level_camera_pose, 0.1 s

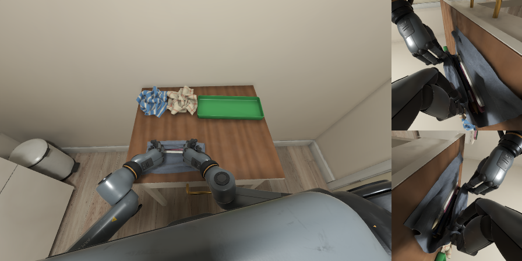R 3 576 298, 15 49 86, -98 -3 19, 0, tips 17 42 121, 24 57 124, 6 58 123, -13 54 121. L -170 579 296, -19 50 84, -97 3 -24, 0, tips 16 -39 124, 24 -53 126, 6 -52 126, -13 -48 121. Base. Head -13 56. Camera 1437, 0 83 55, 100 0 0
R501644324515549586402497519000t500500500i500500500m500500500r500500500 L458645324481550584403503476000t500500500i500500500m500500500r500500500 B500500500 E500500

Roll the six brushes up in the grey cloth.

R501645323519539590402496522000t502507497i500494498m500498499 L458645323477540588404503473000t503480492i499513495m500506497
